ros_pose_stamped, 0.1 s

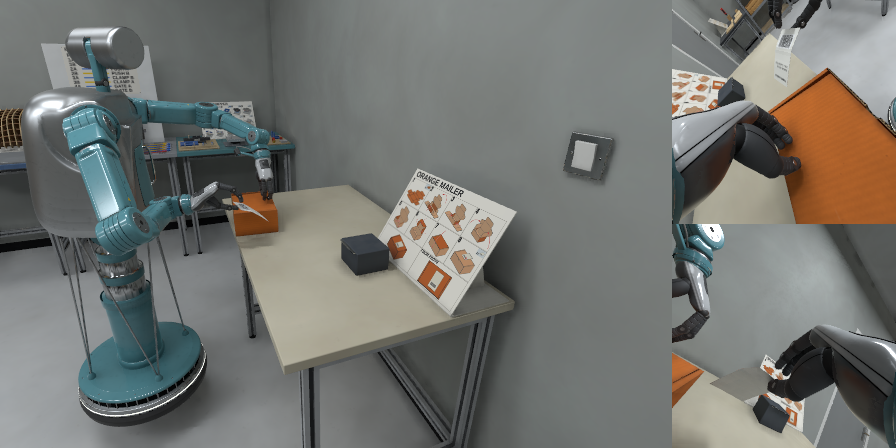R 420 -191 945, 88 -4 -47, 47 -11 88, 18, tips 15 29 125, 21 62 125, 4 62 126. L 538 10 893, -1 14 -99, -14 98 14, 24, tips 15 -27 125, 21 -65 125, 4 -66 125. Base. Camera 342 -1381 1366, 31 87 -40, 94 -33 1
right_pose: {position: {x: 0.4201, y: -0.1913, z: 0.9453}, orientation: {x: 0.648, y: 0.563, z: 0.370, w: 0.355}}
right_gripper: {position: 0.0183}
right_thumb: {thumb_x: 0.0155, thumb_y: 0.0287, thumb_z: 0.1246}
right_index: {index_x: 0.0206, index_y: 0.0620, index_z: 0.1253}
right_middle: {middle_x: 0.0036, middle_y: 0.0621, middle_z: 0.1257}
left_pose: {position: {x: 0.5378, y: 0.0097, z: 0.8927}, orientation: {x: 0.072, y: -0.995, z: -0.070, w: 0.001}}
left_gripper: {position: 0.0238}
left_thumb: {thumb_x: 0.0152, thumb_y: -0.0269, thumb_z: 0.1248}
left_index: {index_x: 0.0211, index_y: -0.0648, index_z: 0.1253}
left_middle: {middle_x: 0.0043, middle_y: -0.0664, middle_z: 0.1251}
base: {forward: 0.0000, left: 0.0000, turn_left: 0.000}

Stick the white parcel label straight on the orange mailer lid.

right_pose: {position: {x: 0.4255, y: -0.1612, z: 0.9552}, orientation: {x: 0.662, y: 0.548, z: 0.358, w: 0.367}}
right_gripper: {position: 0.0186}
right_thumb: {thumb_x: 0.0153, thumb_y: 0.0289, thumb_z: 0.1246}
right_index: {index_x: 0.0206, index_y: 0.0621, index_z: 0.1252}
right_middle: {middle_x: 0.0036, middle_y: 0.0622, middle_z: 0.1257}
left_pose: {position: {x: 0.5339, y: 0.0290, z: 0.9077}, orientation: {x: 0.067, y: -0.995, z: -0.070, w: 0.001}}
left_gripper: {position: 0.0241}
left_thumb: {thumb_x: 0.0151, thumb_y: -0.0268, thumb_z: 0.1247}
left_index: {index_x: 0.0211, index_y: -0.0660, index_z: 0.1253}
left_middle: {middle_x: 0.0043, middle_y: -0.0668, middle_z: 0.1251}
base: {forward: 0.0001, left: -0.0001, turn_left: 0.000}
